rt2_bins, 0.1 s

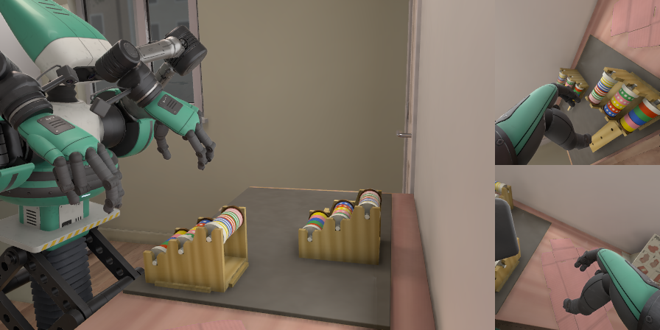R 410 -298 1091, 2 18 -98, 100 -7 0, 65, tips 15 7 124, 23 87 125, 6 87 125, -10 40 66, -22 39 59. L 410 -41 1104, -19 49 -85, -98 -10 16, 64, tips 15 -7 124, 24 -86 125, 6 -86 125, -10 -40 66, -21 -39 59. Base. Camera 878 -763 1260, -41 89 -20, 91 41 -4

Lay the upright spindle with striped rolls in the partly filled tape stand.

0 128 128 128 128 128 128 83 128 128 128 128 128 128 128 128 128 128 128 128 128 128 128 127 128 127 128 128 128 85 128 128 128 128 128 128 128 128 128 128 128 128 128 128 128 128 128 128
